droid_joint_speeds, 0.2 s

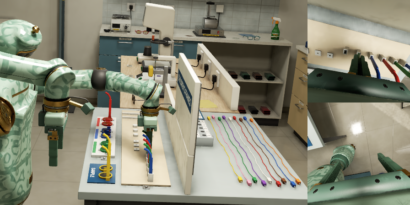R joints 34 139 -12 131 164 -91 45, 286 -379 227, 0 0 -100, 0 -100 0, 110. L joints 98 26 -85 81 124 -113 92, 568 132 63, 3 -1 -100, 1 -100 1, 7. Torso joints 289. Base. Camera 439 -1661 751, 7 96 -28, 100 -6 6

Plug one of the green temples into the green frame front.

[0.00, 0.00, 0.00, 0.00, 0.00, 0.00, 0.00, 0.00, 0.00, 0.00, 0.00, 0.00, 0.00, 0.00, 0.00, 1.00, 0.000, 0.000, 0.000, 0.00]
